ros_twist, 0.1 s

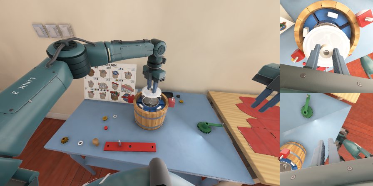R 388 -331 331, 0 0 -100, -84 -55 0, 10. L 549 14 242, 0 2 -100, -70 -72 -1, 29. Base. Head 9 39. Camera 114 13 562, 77 12 -63, 15 -99 0

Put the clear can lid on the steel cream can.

right_twist: {linear: {x: 0.000, y: 0.000, z: 0.000}, angular: {x: 0.00, y: 0.00, z: 0.00}}
right_gripper: {position: 0.010}
left_twist: {linear: {x: -0.001, y: -0.001, z: -0.087}, angular: {x: 0.00, y: 0.00, z: 0.00}}
left_gripper: {position: 0.018}
cmd_vel: {linear: {x: 0.000, y: 0.000}, angular: {z: 0.00}}
head: {pan: 0.00, tilt: 0.00}
